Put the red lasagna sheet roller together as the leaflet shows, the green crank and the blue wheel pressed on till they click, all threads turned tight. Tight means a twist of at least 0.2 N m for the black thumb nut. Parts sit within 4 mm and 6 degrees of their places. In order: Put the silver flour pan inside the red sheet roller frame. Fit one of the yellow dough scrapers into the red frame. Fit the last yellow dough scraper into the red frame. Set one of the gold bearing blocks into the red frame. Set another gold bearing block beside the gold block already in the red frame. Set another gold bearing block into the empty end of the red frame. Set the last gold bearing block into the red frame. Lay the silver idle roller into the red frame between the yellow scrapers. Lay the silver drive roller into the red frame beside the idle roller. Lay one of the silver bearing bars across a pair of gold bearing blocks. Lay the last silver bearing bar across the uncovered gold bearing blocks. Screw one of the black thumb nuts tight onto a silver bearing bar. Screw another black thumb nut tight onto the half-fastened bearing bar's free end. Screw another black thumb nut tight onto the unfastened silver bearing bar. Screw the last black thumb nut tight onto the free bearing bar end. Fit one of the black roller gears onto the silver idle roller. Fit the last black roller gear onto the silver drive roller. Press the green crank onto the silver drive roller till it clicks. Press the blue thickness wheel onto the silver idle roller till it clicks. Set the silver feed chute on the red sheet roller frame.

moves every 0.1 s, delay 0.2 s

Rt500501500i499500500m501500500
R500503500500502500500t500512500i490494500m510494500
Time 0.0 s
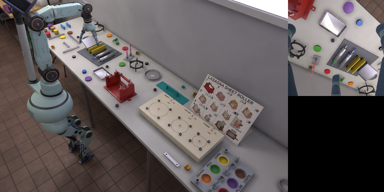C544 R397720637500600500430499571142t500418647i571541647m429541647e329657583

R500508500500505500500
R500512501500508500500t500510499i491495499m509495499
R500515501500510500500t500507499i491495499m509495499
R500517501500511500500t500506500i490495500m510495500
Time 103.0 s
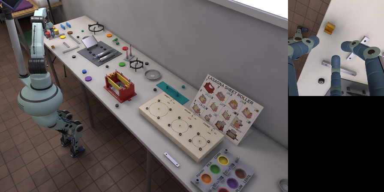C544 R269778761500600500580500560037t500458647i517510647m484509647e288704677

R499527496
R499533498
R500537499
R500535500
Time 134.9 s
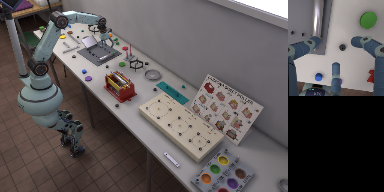C544 R415769696509599506546501411062t500461647i533519647m466519647e346681637

R496545515497483505500
R498542505498487503500
R499534501499493501500
R499521500
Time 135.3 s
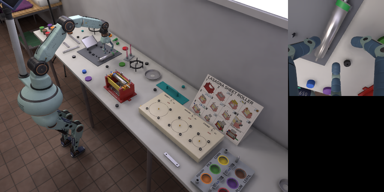C544 R412788706501600500568500427062t500461647i533519647m467519647e353694648

R500510500
hold
hold
hold
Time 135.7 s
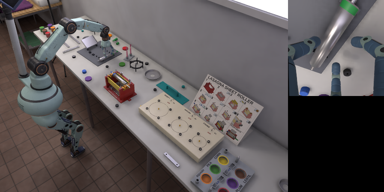C544 R412795706500600500571500429062t500461647i533519647m467519647e355698651

R496506501500500501500
R493512501
R495517501
R498518500501501500500
R500517500
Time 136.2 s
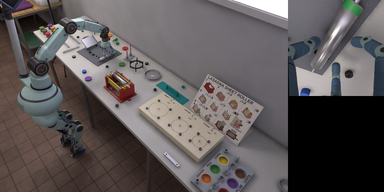C544 R411798706500600500571500429062t500461647i533519647m467519647e355699651

R500512500500500500500
R500506500
hold
hold
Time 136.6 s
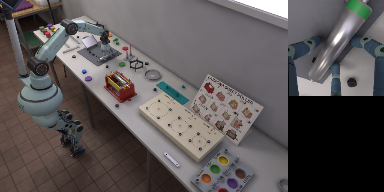C544 R410805707499600500570501429062t500461647i533519647m467519647e356702652

Rt500506500i495497500m504498500
hold
Rt500506500i495497500m504497500
Rt500506500i495497500m504497500
Rt500506500i495497500m504498500
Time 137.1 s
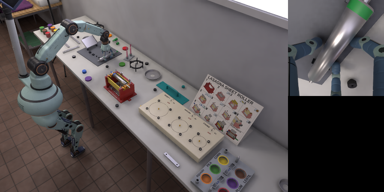C544 R410805707500600500570500429054t500465647i530518647m469518646e356702653

Rt500506500i495497500m504498500
Rt500500499i495497499m504498500
Ri495497499m504498500
Rm504497500
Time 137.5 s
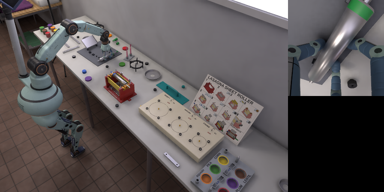C544 R410805707500600500570501429043t500471647i525515647m473515646e356702653

Ri496497500m504497500
Ri496497500m504497500
Rt500501500i496497500m499500500
Rt500501500i495496500
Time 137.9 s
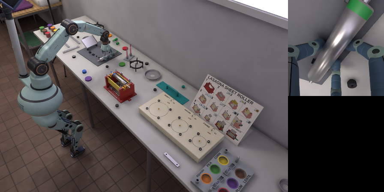C544 R410805706500600500570500429039t500469647i521513647m477513647e356702653

hold
Ri494495499
Ri494495499
Ri493494499
Rt500501500
Ri492493498
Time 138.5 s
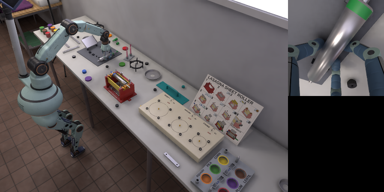C544 R411805707500600500570500429037t500468647i516511648m477513647e356702653

Ri491493498
hold
Ri490492497
Ri490492497
Rt500508498i487490492m508495497
Rt500515495i480486486m516491493
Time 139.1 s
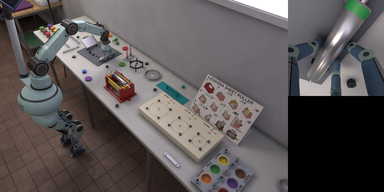C544 R411805707500600500570500429035t500467647i513510650m477513647e356702652

Rt500521492i475482480m521488488
Ri481482484m515490492
Ri484483486m511491493
Rt500520492
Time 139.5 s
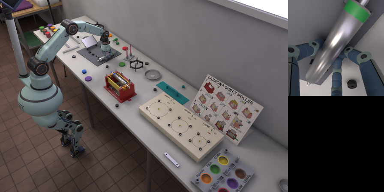C544 R410806706500600500570500429021t500469647i501509644m489509642e356702653

hold
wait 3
R500497500
hold
hold
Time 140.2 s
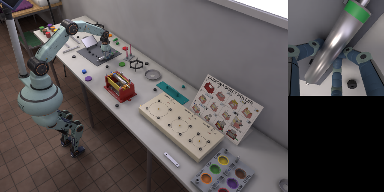C544 R410806707500600500571500429020t500469647i501508644m489509642e356702653

hold
R500482499500501500500
R500465498500503500500
R503452492501510500500
